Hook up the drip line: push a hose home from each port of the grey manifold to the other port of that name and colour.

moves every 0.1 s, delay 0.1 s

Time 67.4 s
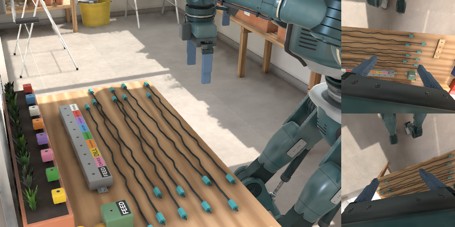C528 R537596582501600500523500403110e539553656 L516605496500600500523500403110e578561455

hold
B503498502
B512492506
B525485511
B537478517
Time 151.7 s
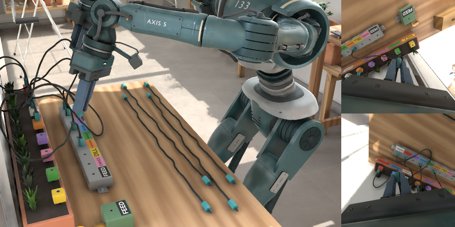C528 R426617569462591485578523442014e468564649 L446614468465592482480474406014e539572463

R491502476484510506500 L461493526508489514500
R492505476484510505500 L462494527508490515500
R494509476484510505500e497507495 L464496529508490515500e484502513
R496515477484509505500e496509495 L467498530507490515500e485501513
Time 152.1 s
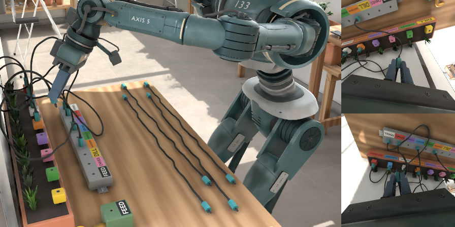C528 R423619559452583472567514427014e467567647 L430611479449585486499483401014e531573469

R500527479485509505500e494515494 L470503534507490515500e486504512
R503539482486509505500e492523492 L475511536507490514500e487509511
R504548486490507504500e492528491 L481526533507491512500e489514508
R502550491493504502500e493530492 L487537525505494509500
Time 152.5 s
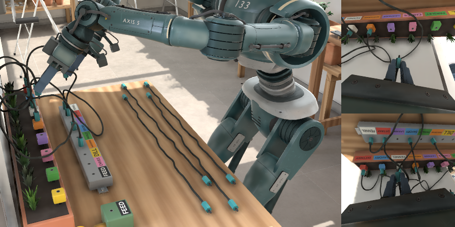C528 R424634551443574464557503418014e464575643 L419616494436575485516494401014e525577474

R501547495495502501500e495527494 L492541516504496506500
R501542497497502501500 L496539509
R500534499 L498533504501499502500
R500527499 L499527502
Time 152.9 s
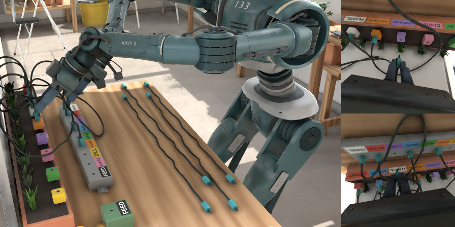C528 R424650550441571462554500416014e462584641 L417631498432572485520499402014e523583475

R500520500499500500500 L500519501500499501500
R500514500 L500513500
R499507501 L500506500
hold
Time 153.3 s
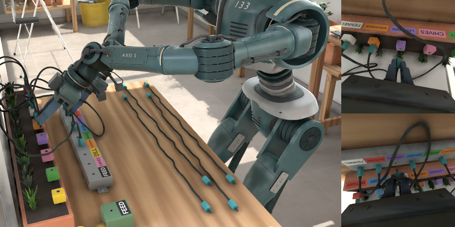C528 R424657550441571461554500416014e462590640 L417638499431571485521499402014e522588475

L500500500
R500500500
R500501500 L500501500
R500504500 L500504500501500500500
R499508500 L499508500
R499510500501500500500 L499510499501500500500
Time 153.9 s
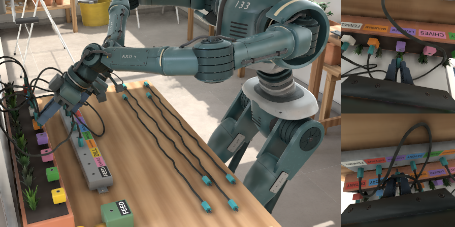C528 R424658550441571461554500416014e462591640 L417639499431571485521500402014e522588475

R500509500 L500509500
R500510500501500499500 L500510500
R500511501e500503497 L500511500500500499500e498502501
R500508501500500499500e500501497 L500509500e497500501
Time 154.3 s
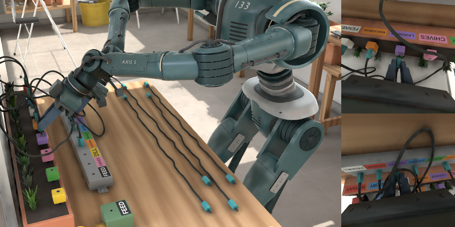C528 R424662550441572462554500416014e462593639 L417643499431571486521501402014e522591475

R500507501
hold
hold
R500513501501501498500 L500513499501500497500
R500521502502501496500 L500521499501500496500
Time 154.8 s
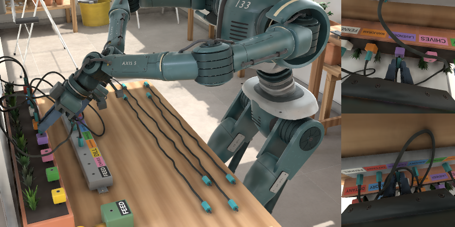C528 R424663550441571462554500416014e462593638 L417644499431571486521501402014e522591475

R501528503503501495500 L501529499501499495500
R501535503504501493500 L501537499502499493500
R501535504 L501536499
R501529503 L501532499
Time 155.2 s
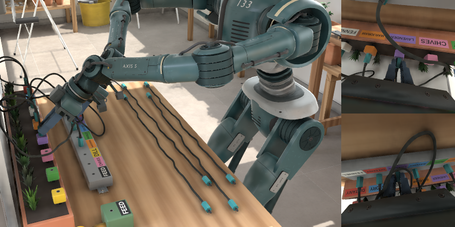C528 R424665550441571462553500415014e462595637 L417646499431571486521501402014e521593476

R501519502503500496500 L501520499501500495500
R500508501501499498500e500498502 L500508499500500497500
R500502501501499499500e500496502 L500501500500501498500
R500498500501499500500e500496501 L500497500500501499500
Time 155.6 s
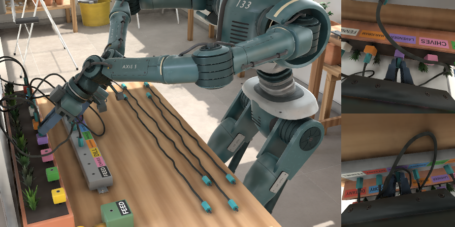C528 R424665550441571462554500416014e462595638 L417646499431571486521501402014e522592475

Re500497500 L500496500
R500497500 L500496500499500500500
hold
hold
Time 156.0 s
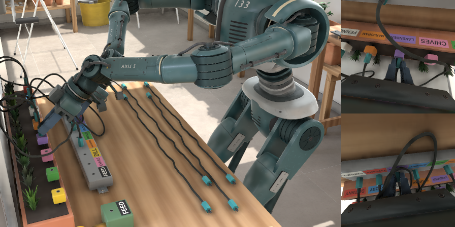C528 R424665550441572462554500416014e462594639 L417646499431572486520501402014e522592475

R500497500500500501510 L500496500500500501510
hold
hold
hold
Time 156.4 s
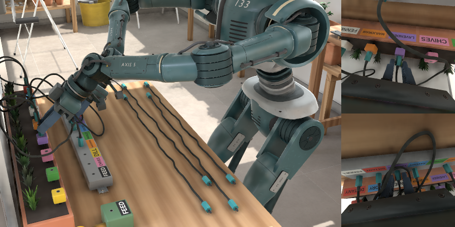C528 R424663550441571462554500416023e462594638 L417644499431571486520501402024e522591475

R501501501 L502501500
R509493506 L510491502
R517484512 L520480504
R526476518e502485522 L530470506e518479482
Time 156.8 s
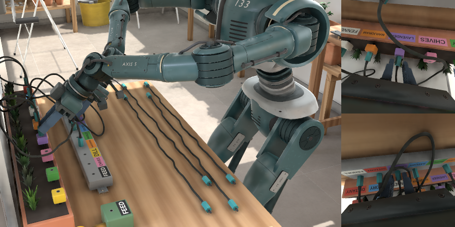C528 R425663551441571462554500416024e462593640 L418643499431571486521501402024e523590474

R532473521 L535466508
R534475521 L537469507
R532478520e506487521 L538473505
R529481518e505488517 L536480502
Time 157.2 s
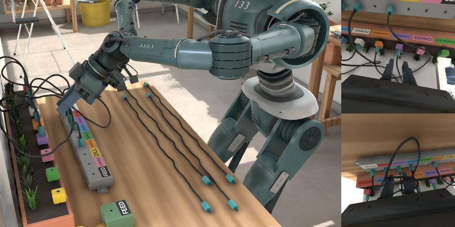C528 R438651560441571462555500416023e464586652 L434629502431571486520501402024e534581464

R525484515e505491514 L531485502
R521487511e504494509 L525489501
R513492509e503495509 L519494501
R506494504 L510495500
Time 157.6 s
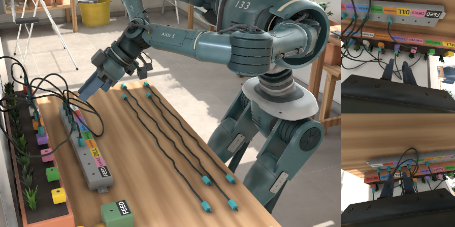C528 R448645565441571462555500416024e466583657 L446623502431571486520501402024e541578460

hold
hold
hold
hold
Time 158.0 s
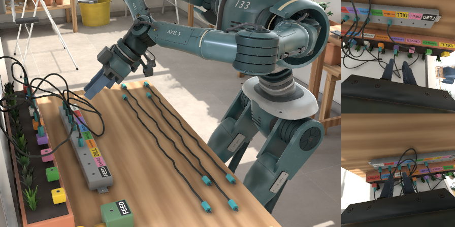C528 R449644566441571462554500416024e466583657 L447622502431571486521501402024e541578460

hold
hold
hold
R502500502504498498500 L506501498498503496500
R503499505509495497500 L512502495496506492500
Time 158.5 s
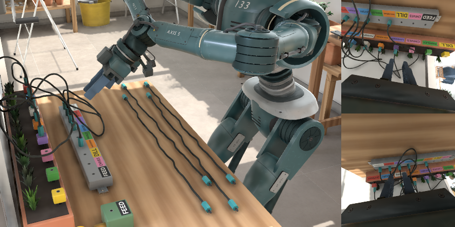C528 R449644566442573463555501417024e466582657 L448622502432572486519499402024e542577459

R504499507512492496500 L517502492494508488500
R505499508514490496500 L519503491493510486500
R505500508516489495500 L520503490493510486500
R506500508516489495500 L521504490493510485500
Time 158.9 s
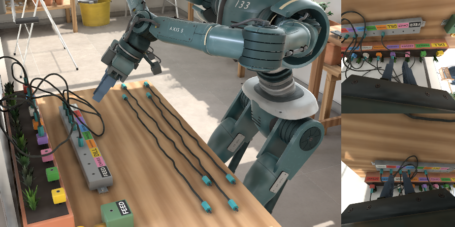C528 R451644570451582471567513427024e467576656 L456623498444582487505488401024e545575458

R506500509516490495500 L522505489492510485500
R506501510516490495500 L522506490492511485500
R505501509516490495500 L523507490492511485500
R505501509516489496500 L522506489492511485500e504493500
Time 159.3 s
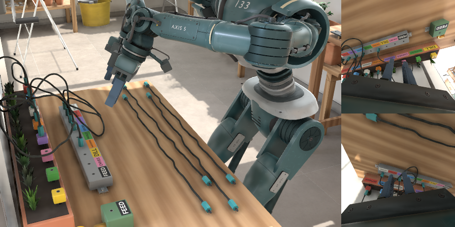C528 R454644573461591484578523442024e467571653 L465625494461591485486477404024e547573457

R505501510516489496500 L523507489492510485500e503494500
R505502510516490495500 L523508489493510485500e502496500
R505503510516490495500 L523509488493510485500
R505504510516490495500 L523509487492511485500
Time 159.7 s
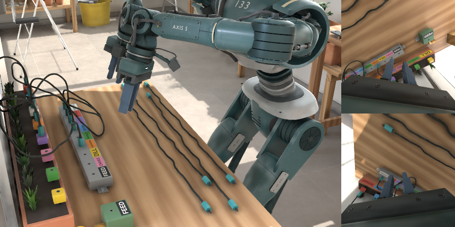C528 R456645577469595500587528461024e467568648 L475628489478595479466472410024e548571457

R505504510516490495500 L523510488492511486500
R505504510516489495500e499494483 L523511488492510486500
R505505511516489495500 L524513487492510485500
R504506511516490496500 L523513487492510485500
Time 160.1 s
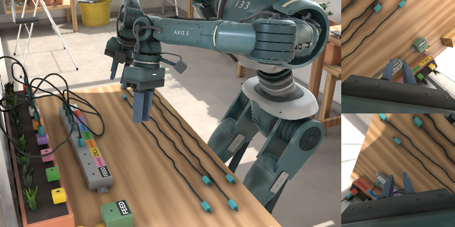C528 R458646582475595517594528481024e466566642 L484633484494595470447471420024e549571457

R505507511516490496500 L524515487492511485500
R505508511516490495500 L524516487492511485500
R505509511516489495500 L525518486492510485500e499502500
R505510511516489495500 L525519486492510485500e499502500
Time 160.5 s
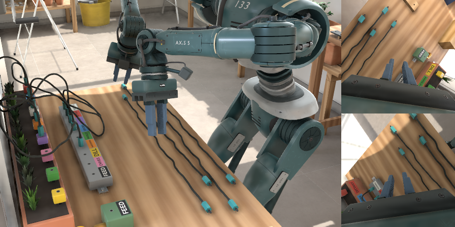C528 R460649587477591535597523502024e465567634 L495640478509591459430476433024e549573457

R504511511516490496500 L525520486493510485500
R504512511515490496500 L525523486493510486500
R504514510515490495500 L525525485492510486500
R504516511515490495500 L525527486492510486500
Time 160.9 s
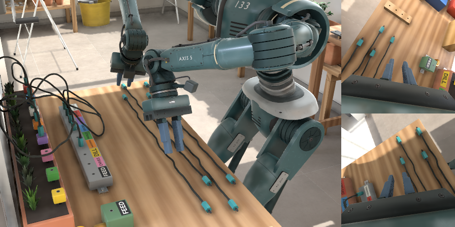C528 R462654591477583551597514521024e464570626 L505649472520583447417486447024e549576456

R504517510514491496500 L523527487493510487500
R504515508512492497500 L520525488494508489500
R503513507509493497500 L517522490495506491500
R502512506507495498500 L513519492497505493500e496506501
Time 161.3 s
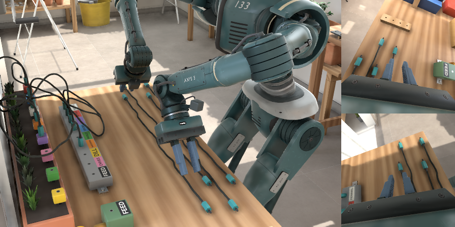C528 R463661595474574562594504535024e464576619 L514659467526574437409496458024e547581456

R502509504505497499500 L510514494498504495500
R501506502504498499500 L506509496498502497500
R500503501 L503505499
hold
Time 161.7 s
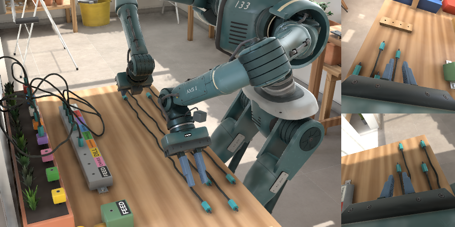C528 R464664596473571565592500538024e464578617 L517664465527571435408500462024e546582457

L500500500500500500500
hold
R500500501 L501501498
R497504508e499498505 L504504492
R494508516e498499511 L507507484
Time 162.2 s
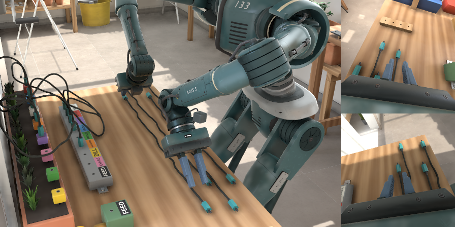C528 R463664596473571565593500538024e464578618 L517664465527571435408500462024e547583456

R493512520 L508511480500501500500
R493514519e496511517 L508514481e516510492
R495514513e496517516 L506515487e513515493
R497514508e497516510 L504514492
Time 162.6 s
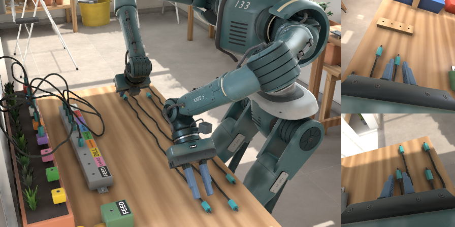C528 R461669604473571565593500538024e462582624 L520669457527571435407500462024e552586453

R498511503 L502511496
R499507501 L500507498
hold
R501503500 L500503500
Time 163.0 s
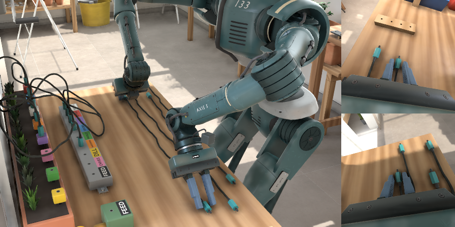C528 R460672606473571565593501538023e462584624 L521672456527570434407500462024e552588453

hold
hold
R501503500500500499476 L500503500501500500476
hold
L500503500
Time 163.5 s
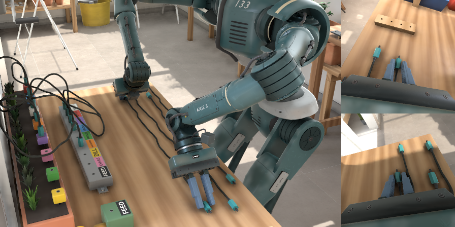C528 R461672606474570566593499538015e462585624 L521672456527570434407500462015e552588453

hold
hold
hold
R498495497496501501500 L499496500501499502500
R498482494492503502500 L498485500503496505500
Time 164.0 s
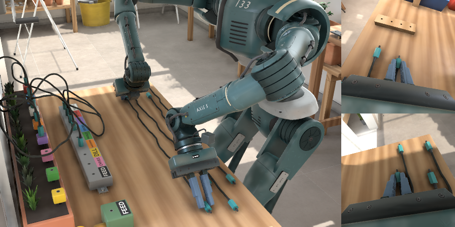C528 R461672606474570566593499538014e462584625 L521672456527570434407500462014e553588453

R498467491488505502500 L494471500504493509500
R497459487486507502500 L490463499505492512500
R493457484485509502500 L485462498506491513500
R489458481484509503500e507474523 L480463496507490513500
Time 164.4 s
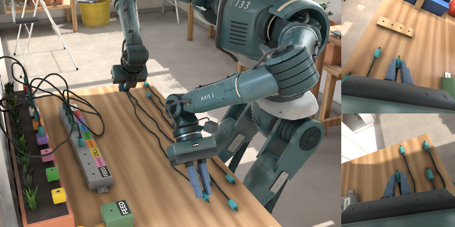C528 R459659601476580554595509529014e463574635 L518660455522578441412490453014e562582450

R487459480483509503500e508477521 L477464495506490513500
R486460480483509503500e508481520 L475465494506490514500
R484462479484509502500e507486517 L474467493506490514500
R483463477483509502500e506489513 L471467491506490514500
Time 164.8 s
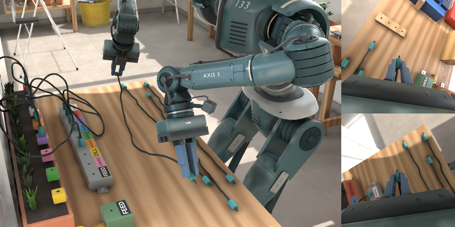C528 R454642593479591537598518513014e467566643 L508646453514587452423479439014e567578450

R484466474483508503500e505491508 L470468491506490513500
R484469471483508503500e503493502 L469469492506490513500
R486472467483508503500e502494497 L468471492506490514500
R488476464484509502500e500495492 L468474492506490514500
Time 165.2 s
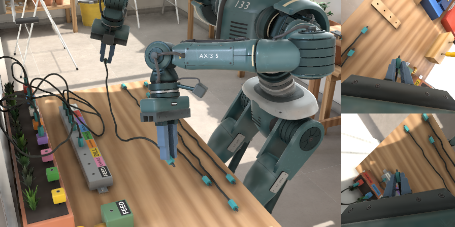C528 R447628581479596517597522496014e468562645 L496632450504592461438472427014e565574451

R489479459483509503500e499497488 L468475492506490514500
R490484456483509503500e498499485 L468477492506490514500
R491487453483508503500e498500481 L468480493506490514500
R492489449483508503500e498500477 L467481493506490514500
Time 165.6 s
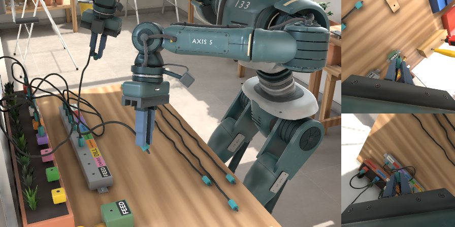C528 R442620564476597497595523478014e468561638 L482622447490595469456468416014e561572452

R494493446483508503500 L468484494506490514500
R496496444483509503500 L468486494506490514500
R497498442482509503500 L468488494506491514500
R499500441482508503500e500507468 L467490494506491514500
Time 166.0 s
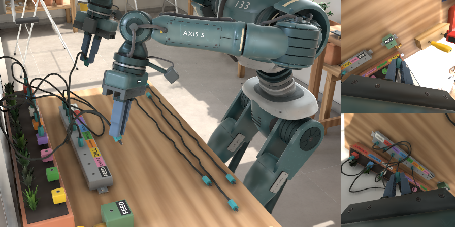C528 R440617542470593478590520461014e467563626 L469616444476594476475470408014e556572454

R500503442483508503500e502507467 L467491494506490514500e488499505
R502506444484508503500e503509466 L469492494506490514500
R505512446484508503500e504511466 L470492495506490514500
R509518448485507503500 L471494496506490514500
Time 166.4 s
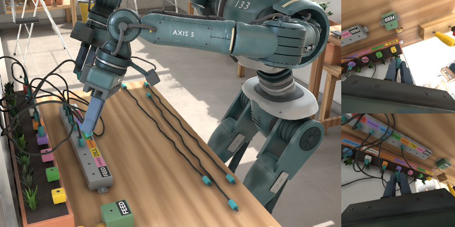C528 R440618521464585462584513448014e467566615 L456613442462590479491474404014e552572455

R512525453487506502500 L473494497506490514500
R513534460489505502500 L475494497506490514500
R511542469491504502500 L479495499506490514500
R508547479493503502500e504527480 L484497501506491513500
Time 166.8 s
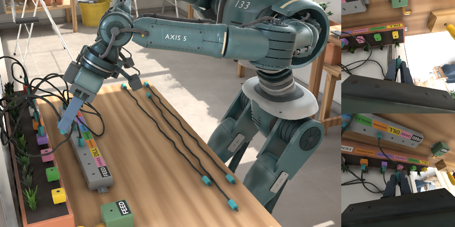C528 R444630499457575450578504438014e470576599 L444610441447582480512485402014e548574457

R505546487495502501500e503527485 L490500502505492511500
R503543491497501500500e503525489 L494500503505493510500
R502537495498501500500e503522490 L497501504504494509500
R501530498 L498502503503496507500
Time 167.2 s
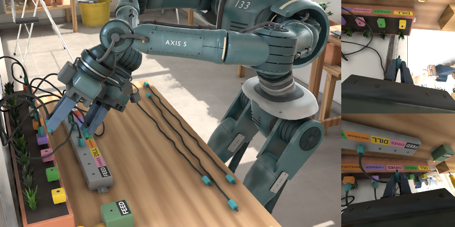C528 R446646494455572447576501436014e471585594 L440610441437575480524494403014e549576456

R501523499 L499503502502497505500
R499517500 L499502501501498503500
R500510500 L500501500501498501500
hold
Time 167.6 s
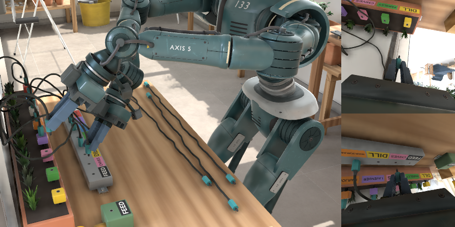C528 R446657493454571447576500435014e472592592 L439611442433571479529499404014e552578454

hold
L500500500
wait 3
L500501500
hold
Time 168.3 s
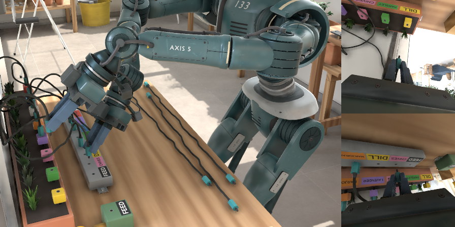C528 R447658493454571447576500435014e472592592 L439611442433571479530500405014e552578454

hold
hold
R499504500
R498508500
R499509500
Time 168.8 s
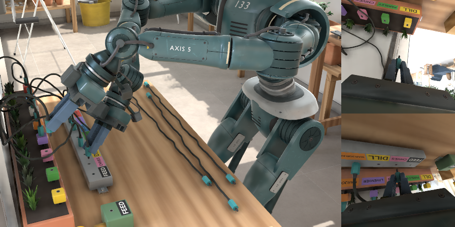C528 R446659493454571447576500435014e472593592 L439611442433571479530500405014e552578454

R499508500
R500509500500500499500
R500510500
R501507500
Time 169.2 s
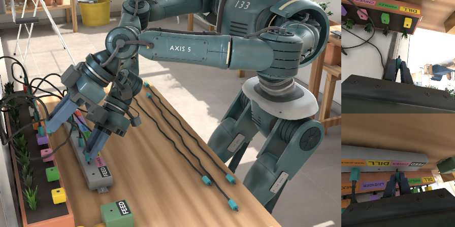C528 R446663493455571446576499435014e472595592 L439611442433571479530500405014e552578454

hold
hold
R500510502502501499500
R501517502502501498500
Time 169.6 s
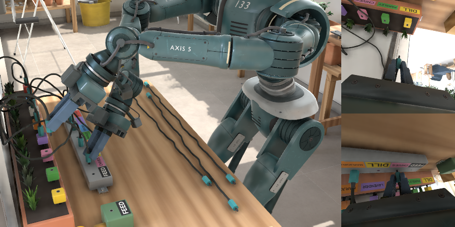C528 R446663493454571446576499435014e473596592 L440611442433571479530500405014e552578454

R501523503503501497500e504509495
R502527504504500496500e504510495
R502528504e504510495 L498502499500500500500
R502526504
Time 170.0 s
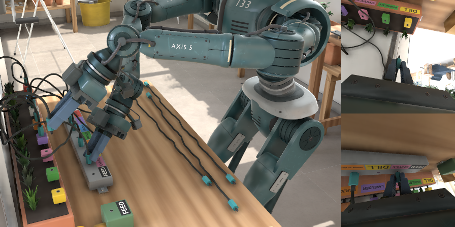C528 R446665493454571446576499435014e473597591 L440610443433571478530500405014e552577454

R501514503503501498500
R500505501502500499500
R500501501501500500500
R500498501
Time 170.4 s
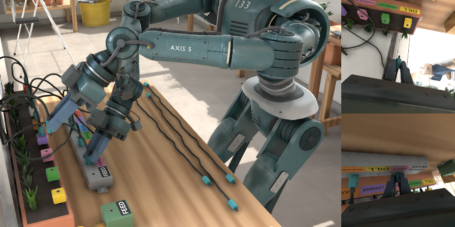C528 R446665493454570446576499435014e473597592 L439611442433571479530500405014e552578454

R500497501
hold
hold
R500497501501500500510
hold
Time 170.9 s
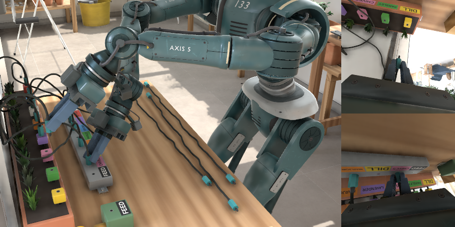C528 R446665493455571446576499435014e473597592 L439611442433571479530500405014e552577454

hold
hold
R503495505 L497501506
R508486514 L493499519
